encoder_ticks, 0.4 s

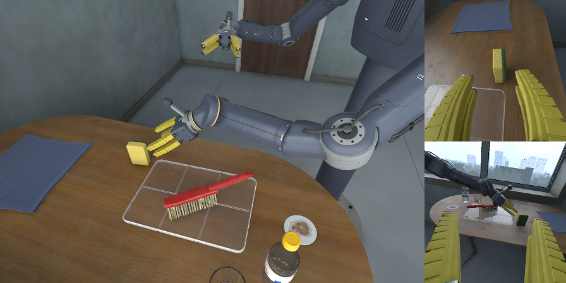R joints 3 45 1 109 136 -62 130, 528 -286 276, 45 89 -7, 89 -45 2, 110. L joints 59 15 -76 70 28 -49 -111, 829 1 120, 79 -27 -55, -33 -94 -1, 69. Camera 769 613 650, -15 -72 -68, -97 24 -3
2085,2562,2056,3292,3593,1339,3530,110,2714,2218,1180,2848,2370,1491,781,69

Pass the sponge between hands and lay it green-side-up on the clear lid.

2085,2562,2056,3291,3594,1338,3529,110,2732,2195,1160,2796,2394,1540,741,68
